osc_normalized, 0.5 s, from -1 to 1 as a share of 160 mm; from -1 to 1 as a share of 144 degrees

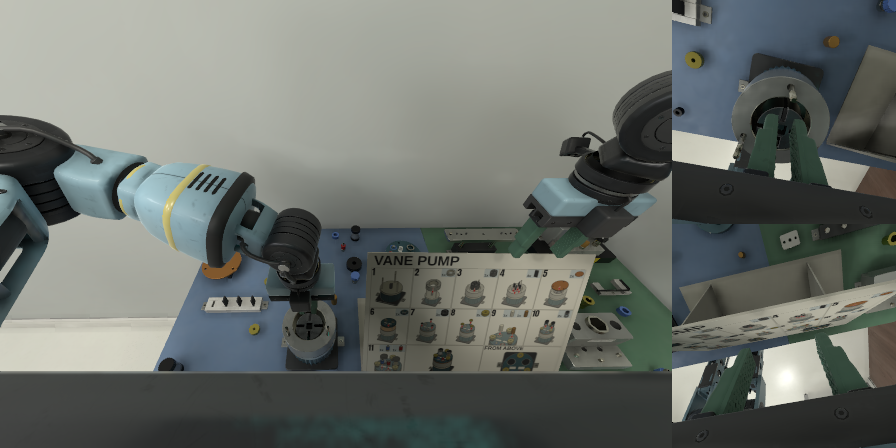R 333 -324 319, 0 0 -100, 1 -100 0, 59. L 312 57 157, 0 -1 -100, 2 -100 1, 13. Base. Head 0 46. Camera 95 0 622, 70 0 -72, 0 -100 0

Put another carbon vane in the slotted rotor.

[0.000, 0.000, 0.000, 0.000, 0.000, 0.000, -0.08, 0.176, 0.529, 0.045, 0.000, -0.001, 0.000, 0.66, 0.000, 0.000, 0.000, 0.000, 0.000]
